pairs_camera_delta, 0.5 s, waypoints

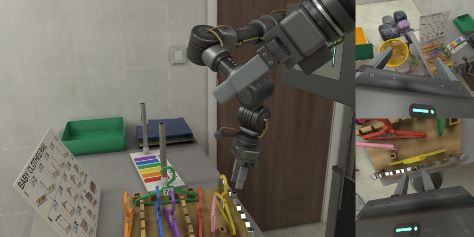R 180 190 1018, -18 95 27, -13 -30 95, 34. L 81 -49 457, -67 53 51, 42 -29 86, 110. Base. Camera 1472, -3 -95 -30

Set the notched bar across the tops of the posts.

R: position x=-8 y=+36 z=+9 rotation rx=-0.1 ry=-0.1 rz=+0.0 | L: position x=+0 y=+0 z=+0 | base forward=+0 left=+0 turn_left=+0.0
